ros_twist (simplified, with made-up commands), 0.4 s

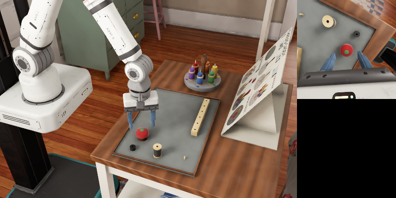R 488 -30 853, 0 0 -100, -88 -48 0, 64. Base. Camera 842 -811 1595, -31 74 -60, 93 36 -3

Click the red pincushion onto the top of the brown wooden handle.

twist: {linear: {x: -0.001, y: -0.004, z: -0.030}, angular: {x: 0.00, y: 0.00, z: 0.00}}
gripper: {position: 0.064}
cmd_vel: {linear: {x: 0.000, y: 0.000}, angular: {z: 0.000}}
